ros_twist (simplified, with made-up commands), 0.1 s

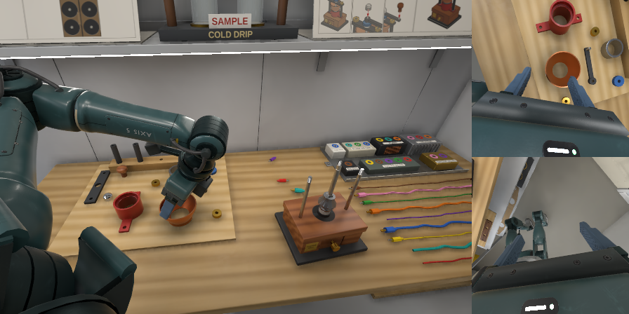R 290 -299 1080, 0 0 -100, 0 -100 0, 110. L 323 369 877, -13 45 -88, 97 24 -1, 74. Base. Head 35 35. Camera 102 50 1257, 67 46 -58, 57 -82 0

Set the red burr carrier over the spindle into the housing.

right_twist: {linear: {x: 0.000, y: 0.000, z: 0.000}, angular: {x: 0.00, y: 0.00, z: 0.00}}
right_gripper: {position: 0.110}
left_twist: {linear: {x: -0.064, y: 0.264, z: -0.047}, angular: {x: 0.06, y: -0.03, z: 0.80}}
left_gripper: {position: 0.074}
cmd_vel: {linear: {x: 0.000, y: 0.000}, angular: {z: 0.00}}
head: {pan: 0.00, tilt: 0.00}
